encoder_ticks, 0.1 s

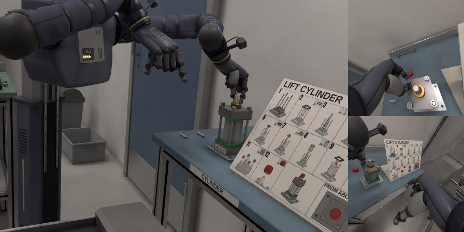R joints 90 48 -68 129 69 -89 86, 468 -109 254, 1 26 -97, 100 -5 0, 72, tips 15 -12 123, 15 106 124, 6 44 74, -10 40 66, -21 39 60. L joints 98 25 -97 94 65 -107 140, 594 150 168, 20 -7 -98, -32 -95 0, 1, tips 15 -35 124, 16 -57 125, 7 -45 62, -10 -43 56, -22 -42 51. Torso joints 683. Base. Camera 985 -1028 427, -45 86 -26, 87 48 9
3076,2595,1276,3513,2830,1032,3022,72,15,-12,123,15,106,124,6,44,74,-10,40,66,-21,39,60,3168,2337,941,3120,2782,831,3639,1,15,-35,124,16,-57,125,7,-45,62,-10,-43,56,-22,-42,51,683,0,0,2048

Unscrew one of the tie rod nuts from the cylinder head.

3077,2594,1276,3513,2830,1031,3023,72,15,-12,123,15,106,124,6,43,75,-10,41,66,-21,39,61,3170,2352,940,3141,2771,851,3609,0,17,-47,120,18,-46,121,7,-45,62,-10,-43,56,-22,-42,51,683,0,0,2048
